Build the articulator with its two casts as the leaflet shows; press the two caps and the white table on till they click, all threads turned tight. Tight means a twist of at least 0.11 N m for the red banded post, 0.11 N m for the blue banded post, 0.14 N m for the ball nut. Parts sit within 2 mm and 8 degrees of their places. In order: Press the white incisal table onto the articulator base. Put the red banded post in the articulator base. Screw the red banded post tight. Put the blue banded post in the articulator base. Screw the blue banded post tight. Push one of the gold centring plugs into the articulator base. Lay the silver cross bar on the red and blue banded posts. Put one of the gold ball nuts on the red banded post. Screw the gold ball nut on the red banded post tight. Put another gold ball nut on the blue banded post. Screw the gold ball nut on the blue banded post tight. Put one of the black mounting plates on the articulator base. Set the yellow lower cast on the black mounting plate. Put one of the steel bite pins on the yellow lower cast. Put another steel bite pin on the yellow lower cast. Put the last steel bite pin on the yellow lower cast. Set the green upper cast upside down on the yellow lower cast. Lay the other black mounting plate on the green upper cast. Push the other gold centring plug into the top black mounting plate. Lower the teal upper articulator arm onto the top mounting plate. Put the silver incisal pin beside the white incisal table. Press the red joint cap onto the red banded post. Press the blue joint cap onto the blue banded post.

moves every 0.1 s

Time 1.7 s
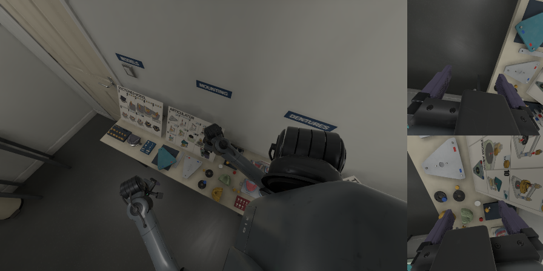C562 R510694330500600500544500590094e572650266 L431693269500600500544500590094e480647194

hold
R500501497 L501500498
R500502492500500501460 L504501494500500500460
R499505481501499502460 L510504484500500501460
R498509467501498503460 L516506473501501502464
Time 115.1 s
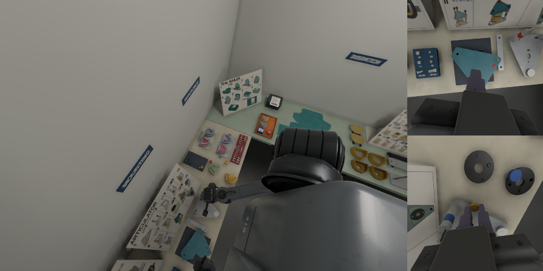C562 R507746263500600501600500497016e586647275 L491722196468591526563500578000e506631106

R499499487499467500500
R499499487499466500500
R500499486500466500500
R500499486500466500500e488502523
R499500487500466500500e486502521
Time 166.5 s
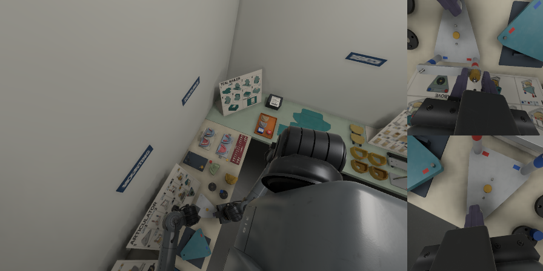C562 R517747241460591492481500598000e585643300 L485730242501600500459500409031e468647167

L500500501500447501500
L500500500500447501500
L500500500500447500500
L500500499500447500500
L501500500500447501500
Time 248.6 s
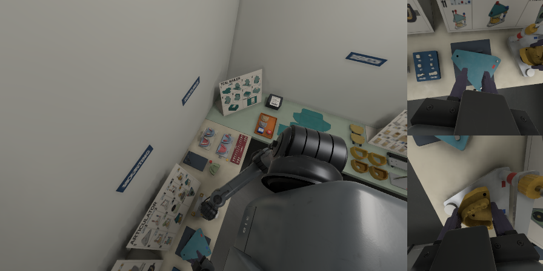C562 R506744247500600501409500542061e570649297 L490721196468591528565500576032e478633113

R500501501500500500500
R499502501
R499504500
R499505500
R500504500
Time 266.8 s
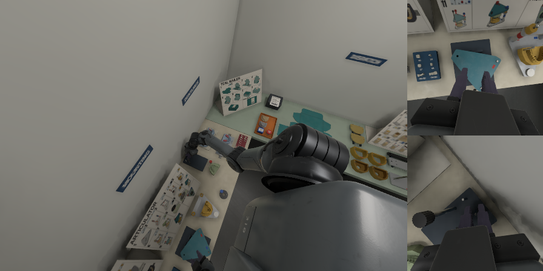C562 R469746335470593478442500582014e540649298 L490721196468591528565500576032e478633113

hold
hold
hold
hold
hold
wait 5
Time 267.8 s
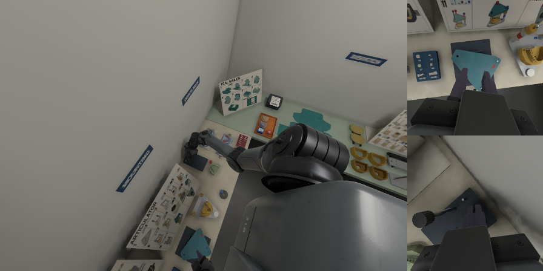C562 R469746335469593478442500582003e540649298 L490721196468591528565500576032e478633113

Re505498510
R499500500e508496518
R500500500500500500500e507494518
Re506493518
Re505493518
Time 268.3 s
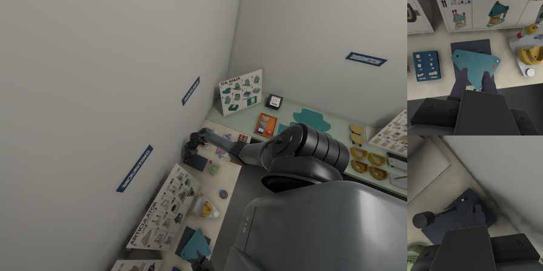C562 R469746335470593479442500582003e543647306 L490721196468591528565500576032e478633113

Re504494517
Re504493517
Re503492517
Re502492516
Re501492514
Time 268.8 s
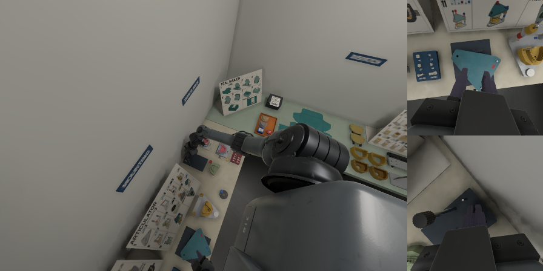C562 R469746335469593478442500582003e545643315 L490721196468591528565500576032e478633113

R500498500
R500496500e503497506
R500492500
R500488501
R500485500
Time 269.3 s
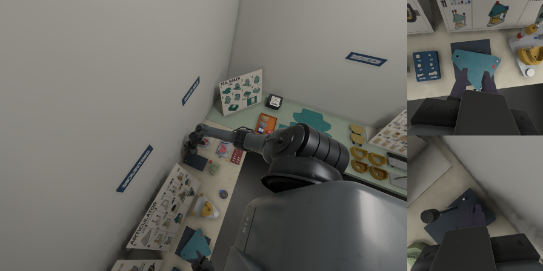C562 R469742335470593479442500582003e547641319 L490721196468591528565500576032e478633113

R500481499
R500473500
R500465500
R501458500
R505456498
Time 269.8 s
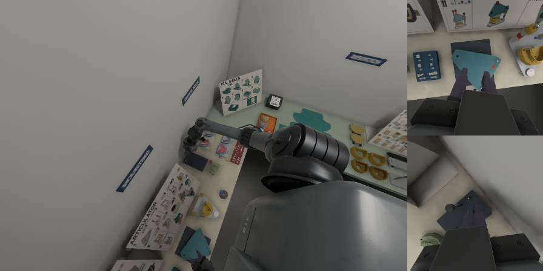C562 R469725335469593479443500582003e556640321 L490721196468591528565500576032e478633113

R515465493
R526478486
R534490478499501500500
R534498470499503500500e541502481
R528501461500505500500
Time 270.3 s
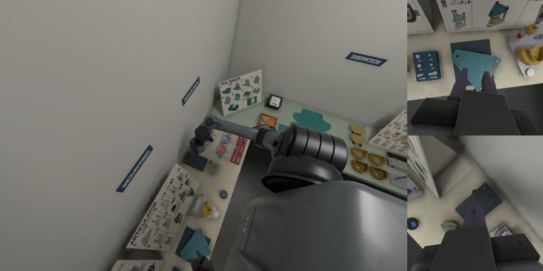C562 R483714326469593479444500583003e574639318 L490721196468591528565500576032e478633113

R520501454500507500500
R514500450499509500500
R513500449499510500500
R513501449500509500500
R513501449500509500500
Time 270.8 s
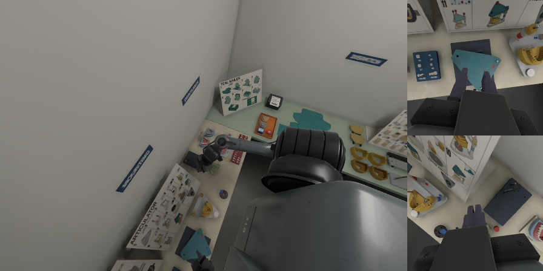C562 R492714299466593484458500591003e591640301 L490721196468591528565500576032e478633113

R512500449500510501500
R512500449500510501500e527492458
R513500449500509500500e525490460
R512500449501509500500e521488471
R512500449501510500500
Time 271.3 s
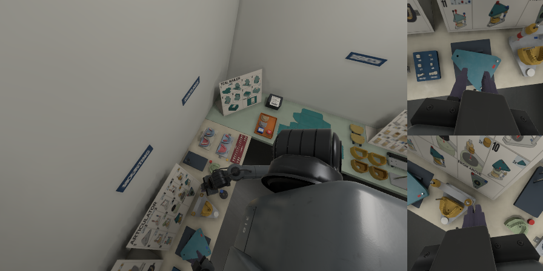C562 R498714271464593491476501597003e603636281 L489721197468591528565500576032e476633114

R514501450500509500500
R513505455500508500500
R511511462501508500500
R507524475501506500500
R503535488
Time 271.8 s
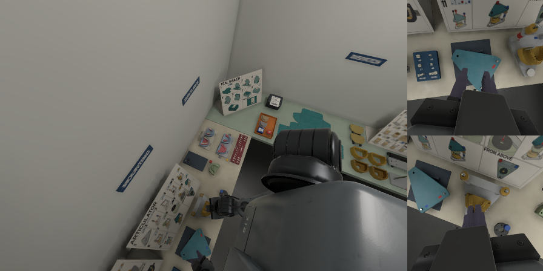C562 R506720248463593496490500600003e605635272 L490721196468591527565500576032e478633113

R500534496
R500527499
R501517500
R500507501
hold
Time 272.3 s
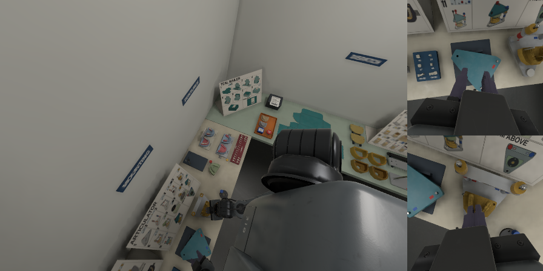C562 R506733247463593497491500600003e602638270 L490721196468591528565500576032e478633113

R500500500
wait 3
R500501500
hold
R500502500
R500503500
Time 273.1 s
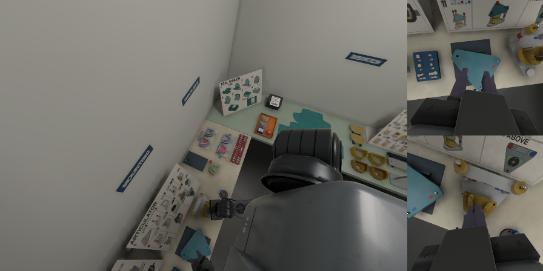C562 R506733247463593496491500600003e601638270 L490721196468591528565500576032e478633113

R500505500
R500506500
R500505500
R500504501
R500504500
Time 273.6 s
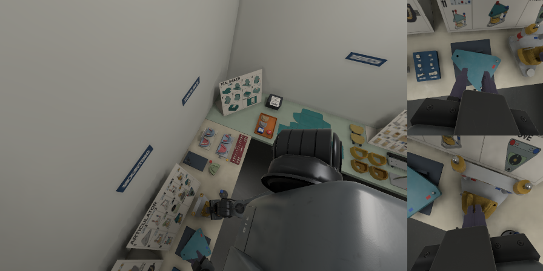C562 R506736247463593496491500600003e600639270 L490721196468591528565500576032e478633113

hold
hold
R500500500
hold
hold
R500500500500500500511
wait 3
